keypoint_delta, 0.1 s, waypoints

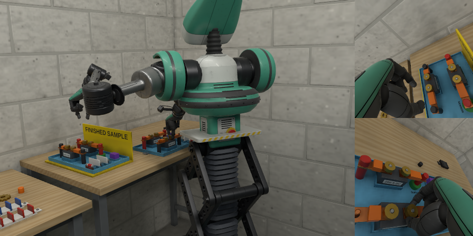R -45 432 1650, -3 100 6, -38 -7 92, 9, tips 12 30 124, 16 63 125, 7 45 63, -10 43 56, -22 42 51. L -427 278 1448, 0 100 0, 92 0 -40, 17, tips 15 -24 124, 15 -69 125, 7 -44 74, -10 -40 66, -22 -39 59. Base. Camera 502, -1 20 98, 100 3 0

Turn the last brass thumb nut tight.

R500500500498499507506500492t515539480i507461478m500499501r500500500l501499501 L501500501505499497496499501t500500500i500500501m499500500r500500500l500500500 B500500500
